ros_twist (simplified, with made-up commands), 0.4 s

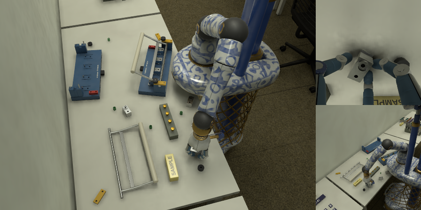R 235 436 25, -1 0 -100, 56 83 0, 32, tips 0 -41 147, 13 8 147, -13 8 147. Base. Camera 554 1006 1158, -15 -60 -78, -97 25 0

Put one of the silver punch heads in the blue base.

twist: {linear: {x: 0.000, y: 0.000, z: 0.000}, angular: {x: 0.00, y: 0.00, z: 0.00}}
gripper: {position: 0.010}
thumb: {thumb_x: 0.000, thumb_y: 0.051, thumb_z: -0.002}
index: {index_x: 0.000, index_y: 0.000, index_z: 0.000}
middle: {middle_x: 0.000, middle_y: 0.000, middle_z: 0.000}
cmd_vel: {linear: {x: 0.000, y: 0.000}, angular: {z: 0.000}}
